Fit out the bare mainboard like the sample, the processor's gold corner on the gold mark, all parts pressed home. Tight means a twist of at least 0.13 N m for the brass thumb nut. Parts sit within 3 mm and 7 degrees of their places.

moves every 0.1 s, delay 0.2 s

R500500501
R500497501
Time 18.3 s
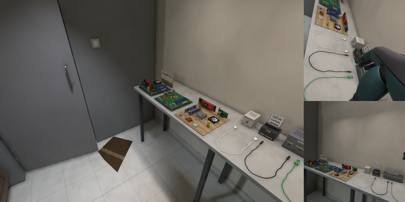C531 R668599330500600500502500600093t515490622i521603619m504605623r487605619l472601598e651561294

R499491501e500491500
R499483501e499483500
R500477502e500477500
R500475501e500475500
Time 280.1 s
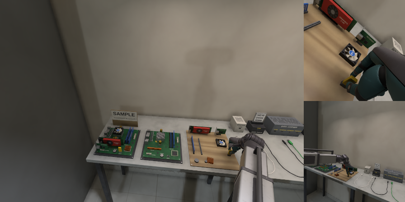C531 R622685408501600500509500600000t515537622i517560622m506537587r491532578l482532570e611633358

Ri499504501
Ri500501500
Ri501497500
Ri501497500
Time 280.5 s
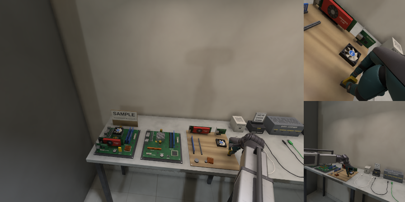C531 R622685408501600500509500600000t515537622i516561622m506537587r491532578l482532570e611633358

Ri500498500
Rt500502499
Rt501508497i501494498m500499498r500499498l501500499
Rt501514494i502488496m500498496r501499496l501499496
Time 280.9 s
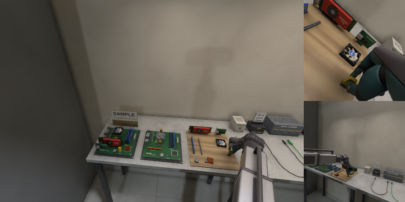C531 R622685408501600500509500600000t515536622i516558622m506537587r491532578l482532570e611633358

Rt501516493i502485495m500498496l502499496
Rm500498496r500499496l502499496
Rt502515494m500498496r500499496l502500496
Rm500498496r500499496l501499496
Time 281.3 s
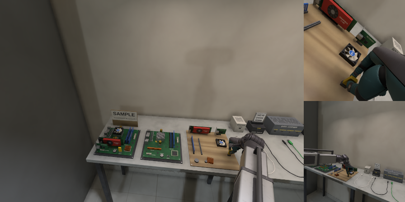C531 R622685408501600500509500600000t515539621i517557621m506535583r492531575l483531566e611633358

Rm501499496r500499496l501499496
Rm501499496r500499496l500499496
Rm500499496r500499496
R500496501m500499496r500499496
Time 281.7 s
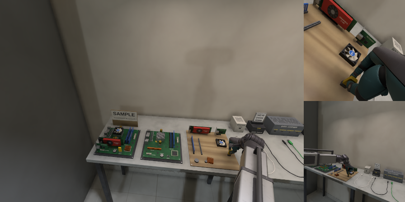C531 R622685408501600500509500600000t515539621i517557621m507533579r492529570l484530560e611633358

R500491501m500499496r500499496l500501499
R499488501m500499496r500500496l500501499
R495487502
R484487506m500500497r500500497l500500499
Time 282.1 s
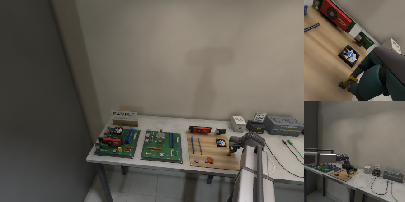C531 R622681408501600500509500600000t515539621i517557621m507532573r492528566l483531557e610630358

R473487510
R462488514
R454491516
R451494515
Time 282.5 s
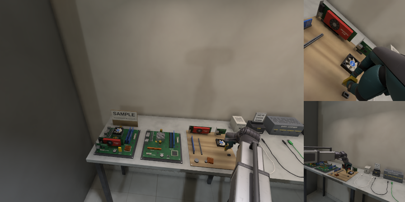C531 R608675412501600500509500600000t515539621i517557621m507532571r492528564l483531556e601625361

R450496513
R450497509
R450497506
R449498503
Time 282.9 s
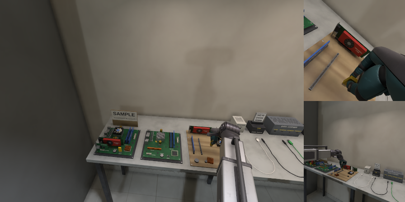C531 R586673417501600500509500600000t515539621i517557621m507532571r492528564l483531556e582623364

R449499499
R449500495
R451501492
R451502489
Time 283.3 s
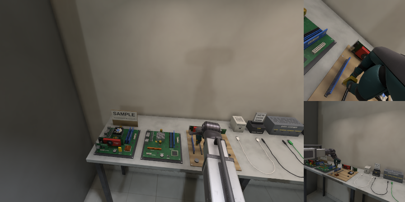C531 R563673415501600500509500600000t515539621i517557621m507532571r492528564l483531556e563623363

R452502487
R452503485
R453504483
R457506483
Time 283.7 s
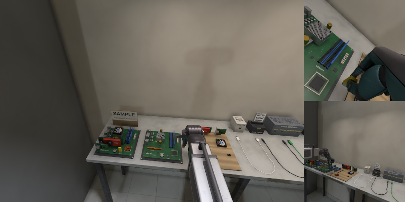C531 R543674409501600501509499600000t515539621i517557621m507532571r492528564l483531556e545624356

R462508485
R473509489499501501500
R485508494
R494504498
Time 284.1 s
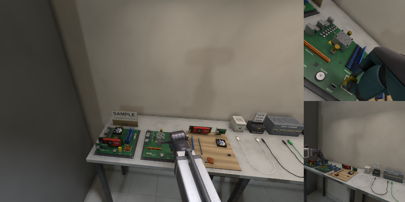C531 R527677402501600500510500599000t515539621i517557621m507532571r492528564l483531556e532626349

hold
Rt502514495i503485495m500500499r500501498
hold
hold
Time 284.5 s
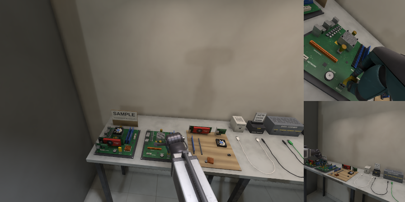C531 R525678401500600500510500599000t515539622i517557621m507532571r492528564l483531556e531627349

hold
R502501501
hold
hold
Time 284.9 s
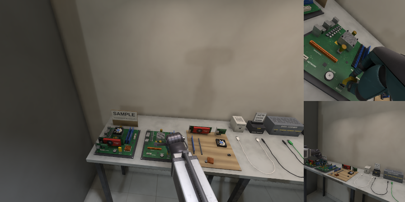C531 R525678402500600500510500599000t515538622i518556621m507532570r492529563l483531556e531627349

hold
R501499500500504499500
R501499500500509499500
R500499501500511499500t503515494
R500499501500511499500
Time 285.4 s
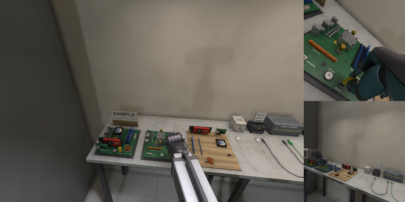C531 R525678401501600500514500599000t515538622i518556621m507532570r492529563l483531556e529627349

R500499501500507499500
hold
hold
R501501500500501500500
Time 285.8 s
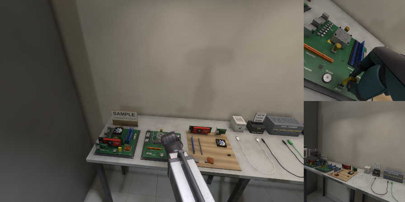C531 R525677402502600500527499596000t515538622i518556621m507532570r492529563l483531556e526627349

R501503501500502501500
R501503501t504515494
R501503501
R501503500
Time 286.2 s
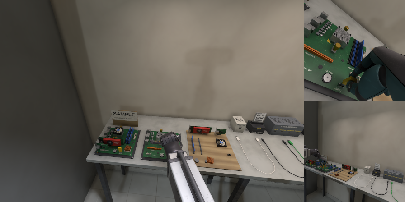C531 R525678402501600500529500596000t515538622i518556621m507532570r492529563l483531556e526627349

R501504500
R501504501
R501504501
R501503501
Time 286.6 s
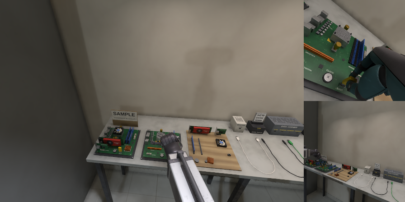C531 R525680401501600500529500596000t516538622i519556621m507532570r492529563l483531556e526629349

R501503501
R500503501
hold
R501502501t504515493
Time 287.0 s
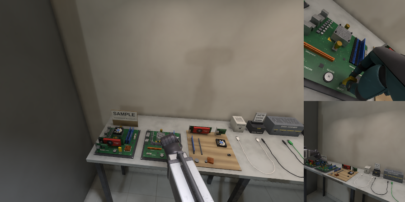C531 R525680402501600500529500596000t516538622i519556621m507532570r492529563l483531556e526629350

hold
Rt505519491i501482493l501500502
R501504501t507529485i504472487m500501501r499500500
R501507501t507532482i505469484m500501500
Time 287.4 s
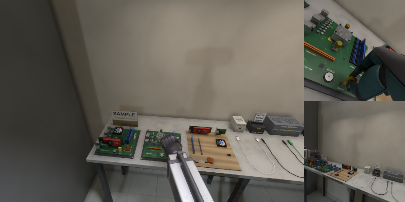C531 R525681402501600500529500596000t516539621i518556621m507532570r492529564l483531556e526629350

R501508501t507534481i506468482
R501510501i507468483m500500499r500500498l501500500
R501511501i507469483
R501511501
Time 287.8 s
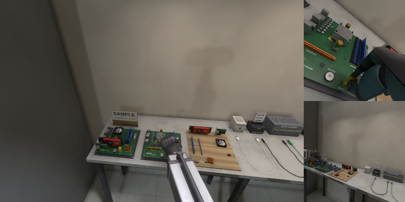C531 R525682402501600500528499596000t515539621i517555621m507533570r492529565l483530557e526631350

R501511501t506535480i507468483
R501510501
R501504501
R501498501
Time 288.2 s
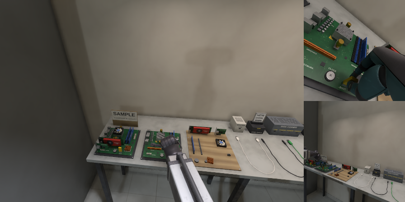C531 R525683402501600501528499596000t514539621i517555621m507533570r492529564l483530556e526632350

R501498501
hold
hold
R501498501t503519492i503483493r500500499
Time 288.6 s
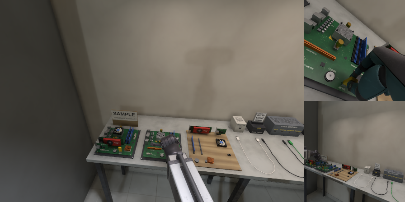C531 R525682402501600500529500596000t514539622i517555621m507533570r492529564l483530556e526631350

Rt500499500i500499500r500500499l500500499
R501498501i500501500r499500500l499500500
Rr499500500l500500501
Rt500500499r500500501l501500501
Ri499500500r501500500l501500500
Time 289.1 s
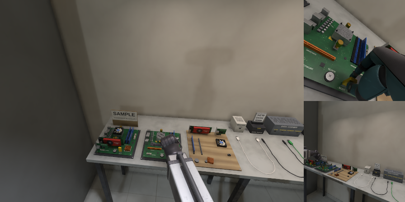C531 R525682402501600500529500596000t514536622i517557621m507533570r492529564l483530556e526630349

Rt500496500i499504501m500500501r500500501l501500501
Rt501494500i499507501m500501508r500500503l500500502
Rt501495500m500502509r499501509l500501509
Rt501499500i500503500m500502509l500500507
R501499500m500502508l500501509
R501496500i500499500m499502507r500501503
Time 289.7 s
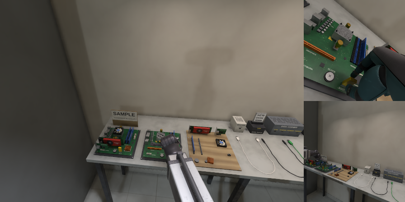C531 R525682402501600500529500596003t515531622i516564622m507534578r492529571l483531562e526630350

R501492501m499501505r500501503l500502505
R501488501m500501503r500501503
R500488500
R500491500l500501502
